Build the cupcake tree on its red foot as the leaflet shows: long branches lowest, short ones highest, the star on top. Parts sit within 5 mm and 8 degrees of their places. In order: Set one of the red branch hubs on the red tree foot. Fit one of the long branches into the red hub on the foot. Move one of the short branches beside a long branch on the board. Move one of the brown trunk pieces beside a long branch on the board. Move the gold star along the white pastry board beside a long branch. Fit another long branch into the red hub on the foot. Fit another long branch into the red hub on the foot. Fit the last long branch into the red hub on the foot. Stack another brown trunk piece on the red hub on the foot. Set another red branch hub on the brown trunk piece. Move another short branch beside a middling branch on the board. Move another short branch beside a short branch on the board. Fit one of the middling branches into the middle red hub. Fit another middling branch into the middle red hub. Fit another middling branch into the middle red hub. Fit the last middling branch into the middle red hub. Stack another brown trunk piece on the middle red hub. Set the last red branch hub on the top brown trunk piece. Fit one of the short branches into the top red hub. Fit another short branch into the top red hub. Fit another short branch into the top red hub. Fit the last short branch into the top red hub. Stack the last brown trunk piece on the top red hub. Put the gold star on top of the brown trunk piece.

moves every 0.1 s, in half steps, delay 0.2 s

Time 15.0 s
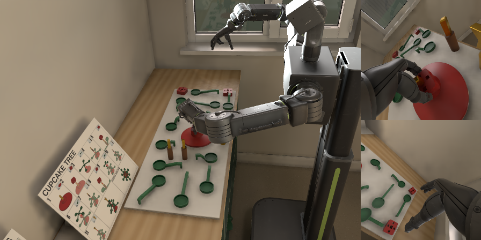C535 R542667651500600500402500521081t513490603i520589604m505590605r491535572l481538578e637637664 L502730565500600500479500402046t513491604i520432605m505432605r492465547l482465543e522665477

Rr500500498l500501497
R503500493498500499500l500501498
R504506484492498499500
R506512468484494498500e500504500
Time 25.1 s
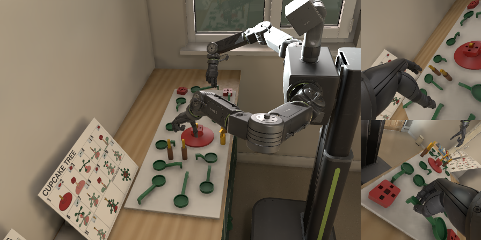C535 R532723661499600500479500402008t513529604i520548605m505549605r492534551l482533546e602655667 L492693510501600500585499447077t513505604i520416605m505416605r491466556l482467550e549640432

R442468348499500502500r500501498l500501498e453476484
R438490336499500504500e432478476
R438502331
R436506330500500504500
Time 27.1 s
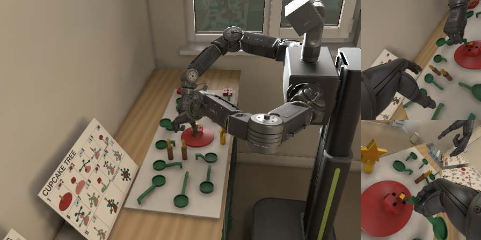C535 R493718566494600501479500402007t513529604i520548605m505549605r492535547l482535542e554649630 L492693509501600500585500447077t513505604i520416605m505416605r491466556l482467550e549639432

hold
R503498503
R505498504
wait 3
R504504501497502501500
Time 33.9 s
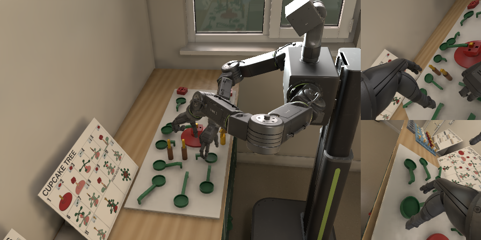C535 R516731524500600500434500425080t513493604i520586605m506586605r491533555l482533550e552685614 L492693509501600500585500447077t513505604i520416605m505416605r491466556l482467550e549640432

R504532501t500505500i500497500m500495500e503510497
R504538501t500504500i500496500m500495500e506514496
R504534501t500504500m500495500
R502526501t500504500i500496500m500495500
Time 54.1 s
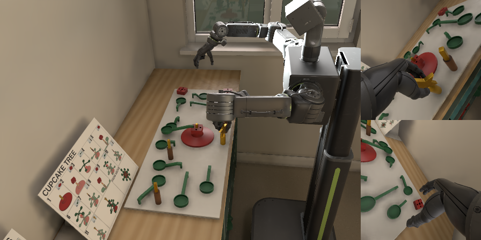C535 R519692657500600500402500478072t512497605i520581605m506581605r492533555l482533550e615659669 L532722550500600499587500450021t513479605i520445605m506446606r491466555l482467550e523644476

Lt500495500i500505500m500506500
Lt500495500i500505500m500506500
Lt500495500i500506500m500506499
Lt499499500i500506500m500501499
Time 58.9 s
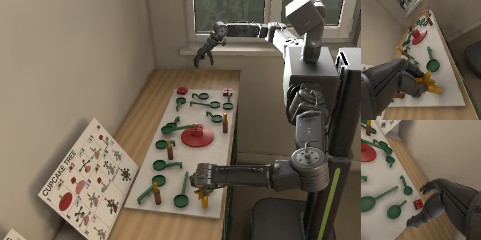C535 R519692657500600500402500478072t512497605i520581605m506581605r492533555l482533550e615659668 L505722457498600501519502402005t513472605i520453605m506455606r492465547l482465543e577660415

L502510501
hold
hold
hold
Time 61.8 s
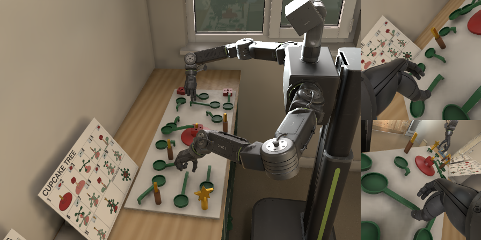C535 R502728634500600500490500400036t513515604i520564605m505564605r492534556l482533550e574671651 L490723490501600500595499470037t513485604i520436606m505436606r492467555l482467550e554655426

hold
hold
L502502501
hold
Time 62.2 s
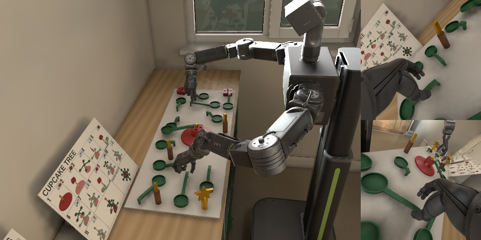C535 R502728634500600500490500400036t513515604i520564605m505564605r492534556l482533550e574671651 L489728492500600500598500479037t513485604i520436606m505436606r492467555l482467550e551656428

hold
hold
hold
R502500501
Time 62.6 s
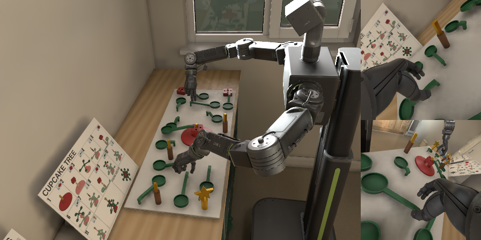C535 R502728634500600500490500400036t513515604i520564605m505564605r492534556l482533550e574671651 L489728492500600500598500479037t513485604i520436606m505436606r492467555l482467550e551657428

hold
hold
R504498501
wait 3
R503508499500498500500t500505500i500495500m500495500
R501516498
R501528498t500505500i500495500m500495500e485502488
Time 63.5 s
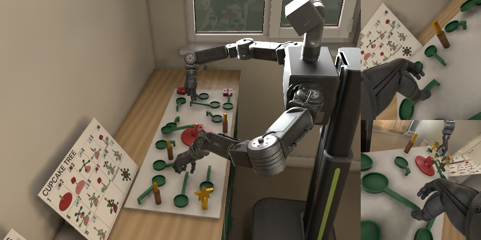C535 R502728634500600500490500400036t513515604i520564605m505564605r492534556l482533550e574671651 L489728492500600500598500479037t513485604i520436606m505436606r492467555l482467550e551657428

R503532499t500505500i500495500m500495500
R503528499t500504500i500495500m500495500
R503522499t500504500i500495500m500495500
Rt500504500i500495500m500495500
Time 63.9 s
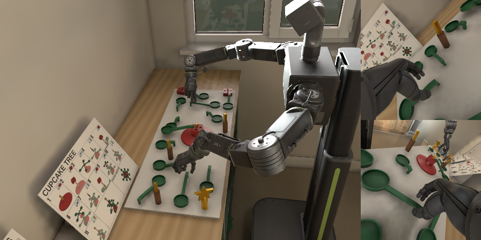C535 R502732634500600500491500400025t513521605i520558605m505558605r492534556l482533550e572672650 L488728492500600500598500479037t513485604i520436606m505436606r492467555l482467550e551657428

Rt500504500i500495500m500495500
Rt500504500i500495500m500495500
Rt500505500i500495500m500495500
Rt500505500i500494500m500495500
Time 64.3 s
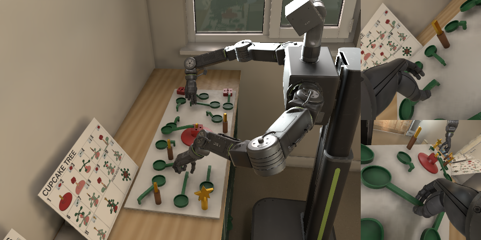C535 R502735634500600500491500400013t513526605i520551605m505551605r492534556l482533550e572673649 L489728492500600500598500479037t513485604i520436606m505436606r492467555l482467550e551657428

Rt500503499i499498499m500499499
Rt501509497i499496498m499497498r500500498l500500498
Rt501515495i498494497m499495497
Rt501516494i499493497m499494497r500500497l501500498
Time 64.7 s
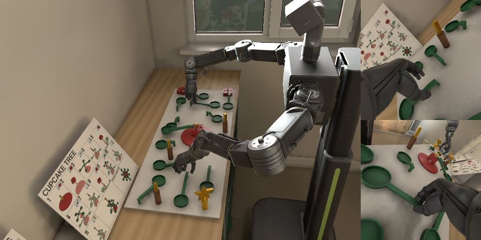C535 R502735634500600500491500400009t513527605i521548606m506549606r492534556l482533550e572673649 L489728492500600500598500479037t513485604i520436606m505436606r492467555l482467550e551657428

Ri498492497m500492497l501500498
R503490497r500500498
R504472491i498491497r500500498l500500498
R507454471r500500498l500500498
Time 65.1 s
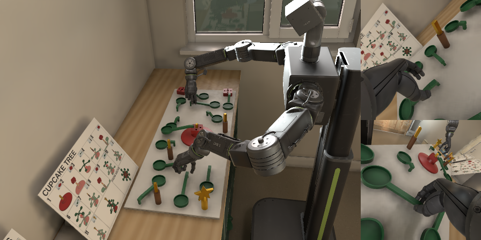C535 R502735634500600500491500400008t513529604i520549605m505549605r492534553l483533548e572673649 L489728492500600500598500479037t513485604i520436606m505436606r492467555l482467550e551657428

R511442438
R516432406499502497500i499492497r500500498l500500498
R519422381500504496500e507464511 L503498499
R521416365498506495500e500462504
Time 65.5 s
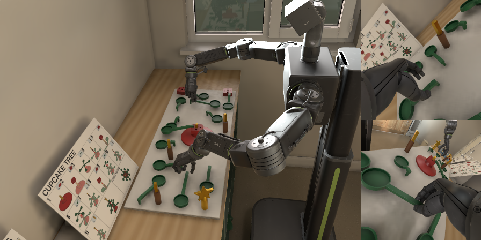C535 R502729630500600500491500400007t513528604i519548605m506548605r492534551l482533546e574671652 L489728493500600500598500479037t513485604i520436606m505436606r492467555l482467550e551657428

R521412358498506495500r500501498l500501499e485460494
R523410355498506495500e477460487
R523410355498506493500e466458477
R523410355498508493500e460458470
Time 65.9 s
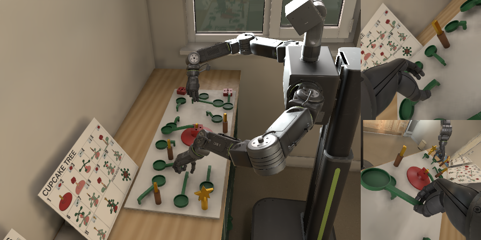C535 R505716609502600500488501401007t513528604i520548605m506548605r492534549l482533544e575664653 L489728492500600500598500479037t513485604i520436606m505436606r492467555l482467550e551656428

R523412355498508493500r499501499l500501499e457458462
R523428361498506495500e456460458
R521454371498506495500
R518496391
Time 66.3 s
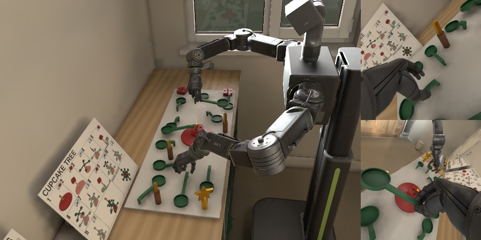C535 R509700582506600500484501401007t513528604i520548605m506548605r492535548l482535543e567655647 L489728492500600500598500479037t513485604i520436606m505436606r492467555l482467550e551656428

R515544416497504497500
R510580444497504497500
R507596471e487542484
R504592489
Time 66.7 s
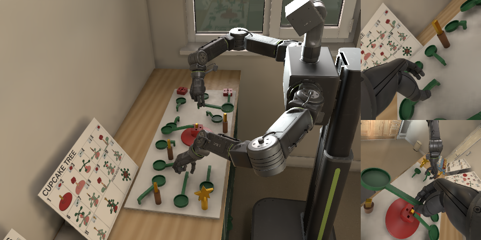C535 R511699566508600500481501402007t513528604i520548605m506548605r491535547l482535543e562654642 L489728492500600500598500479037t513485604i520436606m505436606r492467555l482467550e551657428

R505574498498502499500
R504548500
R504526501
hold
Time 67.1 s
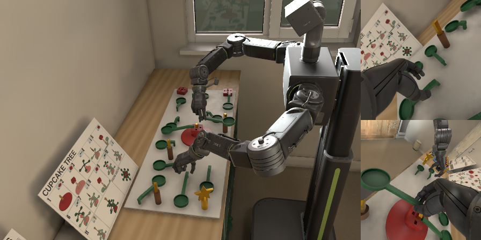C535 R512715562510600498480500402007t513528604i520548605m506548605r491535547l482535543e560662640 L488728492500600500598500479037t513485604i520436606m505436606r492467555l482467550e551657428

hold
hold
hold
hold
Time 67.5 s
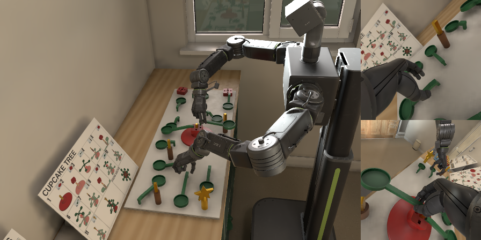C535 R512717562510600498480500402007t513528604i520548605m506548605r491535547l482535543e560663640 L489728492500600500598500479037t513485604i520436606m505436606r492467555l482467550e551657428

R502504501497500503500
R502508501494500504500
R502514501494500504500
R504516501
R504516501
R504516501
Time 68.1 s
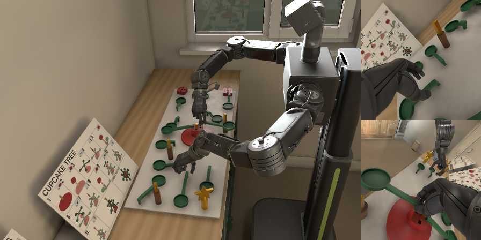C535 R512718562508600496480498402007t513528604i520548605m506548605r491535547l482535543e561664640 L489728492500600500598500479037t513485604i520436606m505436606r492467555l482467550e551657428

R502512501
R502508501
hold
hold
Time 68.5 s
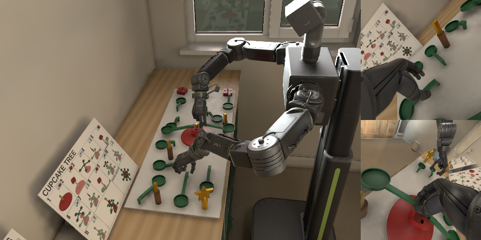C535 R512721562508600495480497402007t513528604i520548605m506548605r491535547l482535543e561666640 L489728492500600500598500479037t513485604i520436606m505436606r492467555l482467550e551657428

hold
R504506501
R504512501
R504516501
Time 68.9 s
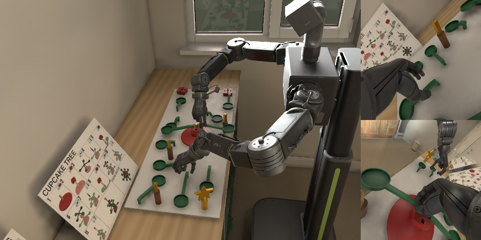C535 R512722562508600495480497402007t513528604i520548605m506548605r491535547l482535543e561666640 L489728492500600500598500479037t513485604i520436606m505436606r492467555l482467550e551657428

R504514501499500502500
R502510501
R502506501
hold
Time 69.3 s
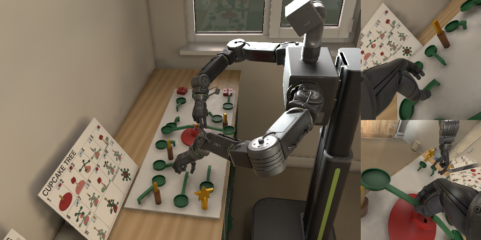C535 R512724562507600495480497402007t513528604i520548605m506548605r491535547l482535543e561668640 L488728492500600500598500479037t513485604i520436606m505436606r492467555l482467550e551657428

hold
hold
Rt502511497i499494498m499494497 L502506501500498500500t500497500i500504500m500504500
Rt501504499i500498499m500498499 L502516501498498499500t500495500i500506500m500506500
Rt500499500i500501500m500501500 L504526501i500506500
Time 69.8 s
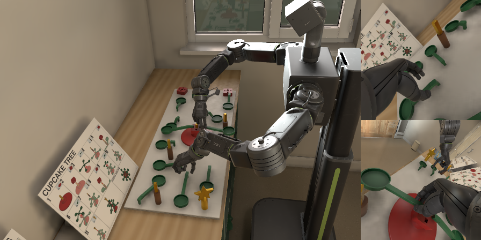C535 R512725562507600495480496402007t513528604i520548605m506548605r491535547l482535543e561668640 L489728492500600500598500479037t513485604i520436606m505436606r492467555l482467550e551657428

Ri500501500m500502500 L504530501t500496500i500506500m500506500
Rt500498500i500502500m500502500 L502528501t500496500i500506500m500506500
R504496501t500498500i500503500m500502500 L502522501t499496500i500506500m500506500
Rt500495500i500507500m500507500r500500501l500500501 L502512501t499496500i500506500m500506500
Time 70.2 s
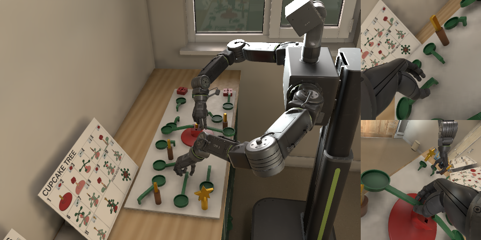C535 R512725562507600495480496402011t513526605i520550606m505550605r491535547l482535543e561668640 L489733492500600499598500480025t513480605i520443606m505443606r492467555l482467550e549659429

R502494501t500493500i500508500m500509500r500498503l500499503 Lt500496500i500506500m500506500
R501494503t500495500r500499505l500499502 Lt500496500i500506500m500506500
R501490503r500499503l501498504 Lt500495500i500507499m500506499
R501484503r500500502l500500503 Lt500495500i500507499m500506499
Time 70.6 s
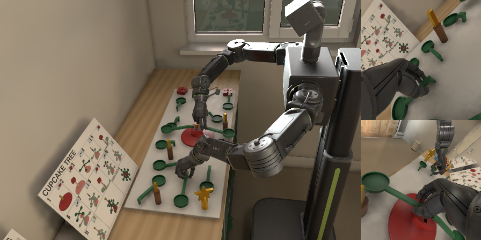C535 R512725562507600495480497402021t513522605i520555605m505555605r491535548l482535544e561668640 L489735492500600499598500480014t512476605i520450606m505450606r492467555l482467550e549659430

R501476503i500501500r500500502 Lt500494498i499503498m500503498
R501476503l500500502 Lt501488496i498504498m500504497r500499498l500500498
R502482501r500500502 Lt502483494i497506497m500506496r500500497
R502490501r500500502
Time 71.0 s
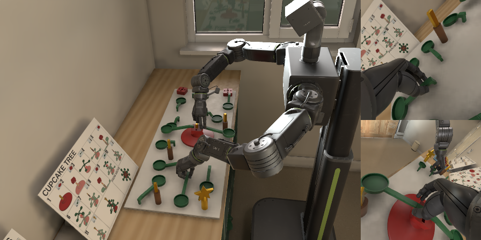C535 R511723562507600495480496402027t513520605i520559605m506559605r491534552l482534548e561667640 L489735492500600499598500480009t512475605i521454606m505454606r492467555l482467550e549659430

Li498508497m499508496r500500498l500500498
Rr500500502l501500501 Lr500500498
Lr500500498l501500498
hold
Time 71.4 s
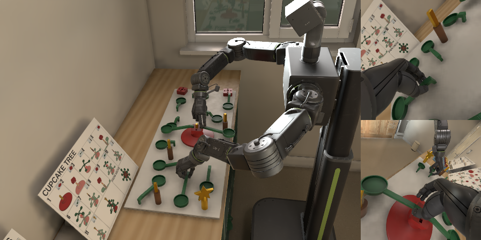C535 R511720562507600495480497402028t513519605i520559605m506559605r491534554l482533549e561666641 L489735492500600499598500480008t513473604i519453605m506453605r492467552l482467548e549659430

Lm500508497r500500498l500499498
R504492512 L502488501
R505482532e514488518 L504468501
R508466565e533482538 L506450517r500499498l500499498
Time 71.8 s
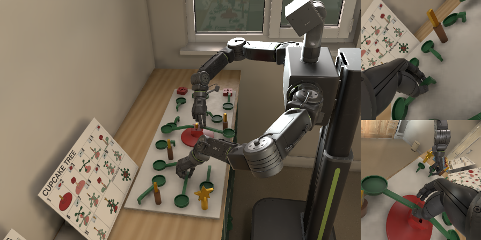C535 R511720562507600495480496402028t513519605i520559605m506559605r491534556l482533550e561666641 L489735492500600499598500480008t513473604i519454605m505453605r492467550l483467546e549659430

R509448600e547474552 L512442547
R511434628e562474562 L518446588498500499500e451476544
R511426647e568474562 L525454627494500500500e422476577
R512420656e570474558 L529462654494500500500t501485495r499499499e404474607
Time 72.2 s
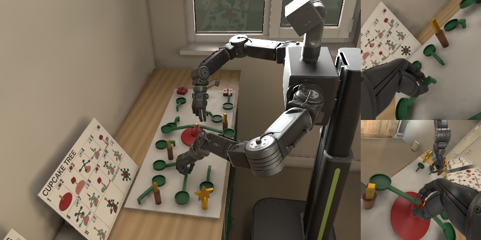C535 R512716571507600495480496402028t513519605i520559605m506559605r491534556l482533550e566664646 L489729495500600500598500480008t513473604i519454605m505453606r492466548l482465543e549657430

R512420656e565472548 L533470668492502499500
R512426644e557476536 L536474672
R510434626e543478527 L536476670494502498500e421478658
R509446600e530480518 L535478656496500499500e440460659
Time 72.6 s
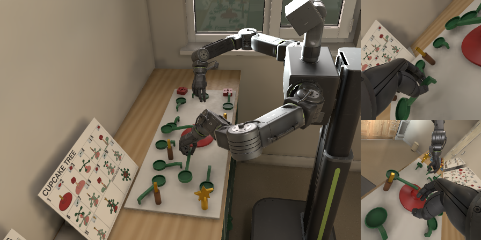C535 R514702598506600495479496402028t513519605i520559605m505559605r491534556l482533550e581658658 L494722521501600496598498480007t512473604i519454605m505453606r491465547l482465543e531652451

R508458576e520476510 L529480637496500499500e459450653
R507472550e511478504 L524484607e477454628
Re502484501 L517488579e490460599
L513492550499500502500e497470570
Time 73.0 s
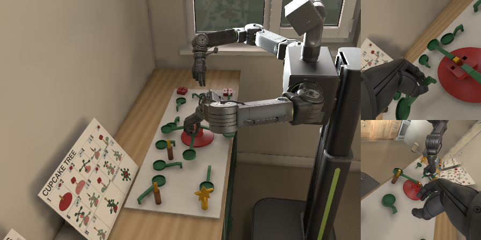C535 R515694614506600494480496402028t513519605i520559605m505559605r491534556l482533550e585655660 L498719544502600493598497480007t512473604i519454605m505453606r491465547l482465543e524647470

L508494524
L503496508
R501498498 Li499507498m499508496r500499500
hold
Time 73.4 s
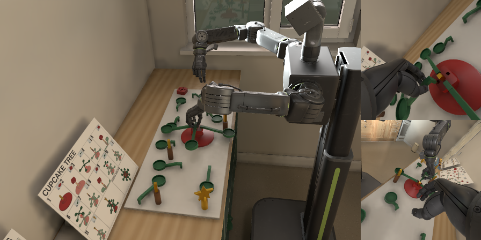C535 R515692617507600495480496402028t513519605i520559605m505559605r491534556l482533550e586653660 L501717555501600492598497480007t512473604i519454605m505453606r491465547l482465543e523641484

hold
hold
hold
R501498496 L501498496
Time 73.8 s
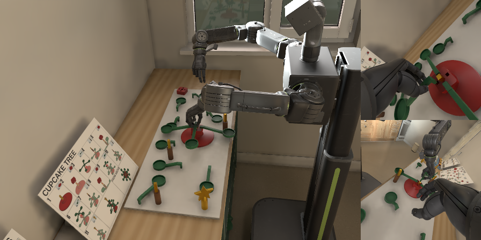C535 R515692617507600495480496402028t513519605i520559605m505559605r491534556l482533550e586653660 L501717555501600492598497480008t512473604i520454606m505453606r492464547l482465543e523641484

R502498494 L502498494
hold
hold
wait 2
L501504498503500508500
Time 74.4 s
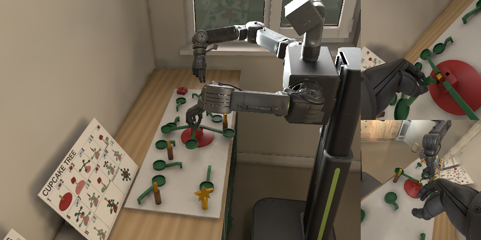C535 R515692617507600495480496402028t513519605i520559605m505559605r491534556l482533550e586653660 L501717555501600492598497480008t512473604i520454606m505453606r492464547l482465543e523641484

L501510496507500515500
L503516497
L503518497
L501518496500500504500
L501516498
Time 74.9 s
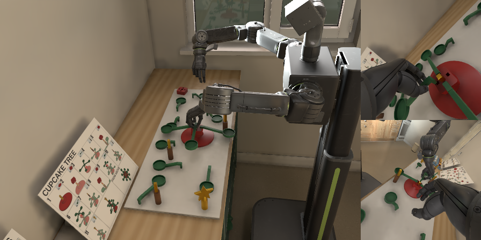C535 R515692617507600495480496402028t513519605i520559605m505559605r491534556l482533550e586653660 L501719555496600495598503480008t512473604i520454606m505453606r492464547l482465543e523642483

L501512498
L503508499
hold
hold
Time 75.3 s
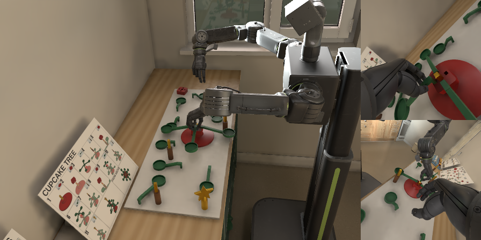C535 R515692617507600495480496402028t513519605i520559605m505559605r491534556l482533550e586653660 L500722555494600495598505480008t512473604i520454606m505453606r492464547l482465543e522645484

hold
L501506498
L501514498
L501518496
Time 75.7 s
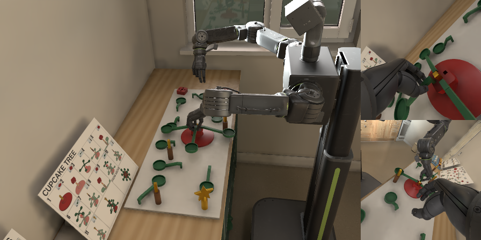C535 R515692617507600495480496402028t513519605i520559605m505559605r491534556l482533550e586653660 L501722555494600495598505480008t512473604i520454606m505453606r492464547l482465543e522645484

L503516497
L503512497
L503508499
hold
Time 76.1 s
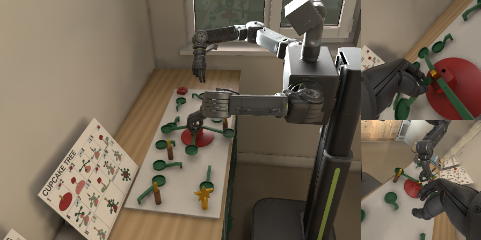C535 R515692617507600495480496402028t513519605i520559605m505559605r491534556l482533550e586653660 L501725555494600495598505480007t512473604i520453606m505453606r492464547l482465543e522647485

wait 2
Lt501493498i500504499m500504498
L501498498t501500500i500501500m500501500
Lt500501500i500499500m500499500
Lt500501500i499498500m500498500
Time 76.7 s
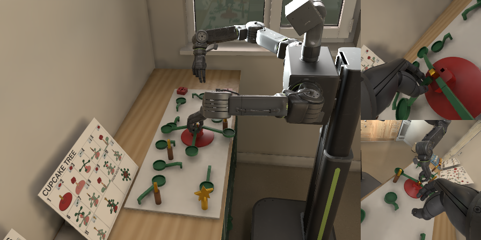C535 R515692617507600495480496402028t513519605i520559605m505559605r491534556l482533550e586653660 L501726555494600495598505480008t512473604i520453606m505453606r492464547l482465543e522648485

Lt500502500i500497500m500497500
Lt500502500i500497500m500497500
L501496496t500508500i500489500m500490500r500500502l500500502
L501494496t500512500i500485499m500486499r500501503l500501503e501490503
